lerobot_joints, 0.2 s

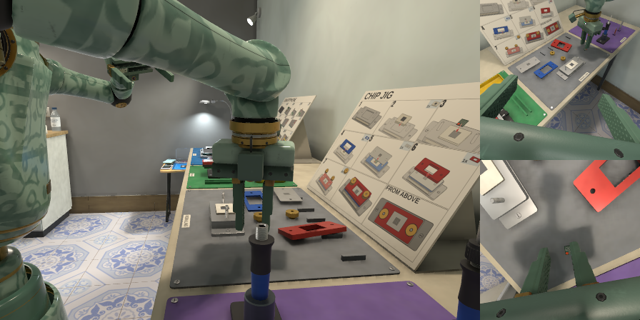R joints 106 78 -104 102 -117 92 -57, 468 -440 49, 3 4 -100, 81 -59 0, 28. L joints 86 37 -54 142 88 -80 -133, 399 -8 280, 38 -78 -50, -93 -31 -21, 110. Torso joints 237. Camera 266 -801 220, 44 88 -18, 90 -44 2
{"right_j1.pos": 106.0, "right_j2.pos": 77.6, "right_j3.pos": -104.0, "right_j4.pos": 102.4, "right_j5.pos": -117.4, "right_j6.pos": 92.0, "right_j7.pos": -57.0, "right_grip.pos": 25, "left_j1.pos": 85.6, "left_j2.pos": 37.0, "left_j3.pos": -54.2, "left_j4.pos": 142.3, "left_j5.pos": 88.2, "left_j6.pos": -79.8, "left_j7.pos": -132.9, "left_grip.pos": 100, "t1.pos": 236.9}

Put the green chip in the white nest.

{"right_j1.pos": 105.3, "right_j2.pos": 77.3, "right_j3.pos": -104.7, "right_j4.pos": 99.8, "right_j5.pos": -118.9, "right_j6.pos": 92.9, "right_j7.pos": -57.2, "right_grip.pos": 25, "left_j1.pos": 85.6, "left_j2.pos": 37.0, "left_j3.pos": -54.2, "left_j4.pos": 142.3, "left_j5.pos": 88.2, "left_j6.pos": -79.8, "left_j7.pos": -133.0, "left_grip.pos": 100, "t1.pos": 236.9}
